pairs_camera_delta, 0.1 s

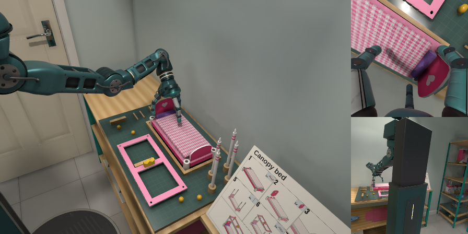R -23 -24 1116, 4 84 54, -50 -45 74, 136, tips 0 -76 152, 66 38 152, -67 39 152. Base. Camera 790, 2 -78 -62

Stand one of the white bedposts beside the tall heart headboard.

position x=+1 y=-5 z=-8 rotation rx=-0.1 ry=+0.0 rz=+0.1 grip=-2 thumb thumb_x=+0 thumb_y=+1 thumb_z=+0 index index_x=+0 index_y=+0 index_z=+0 middle middle_x=+2 middle_y=-1 middle_z=+0 | base forward=+0 left=+0 turn_left=+0.0
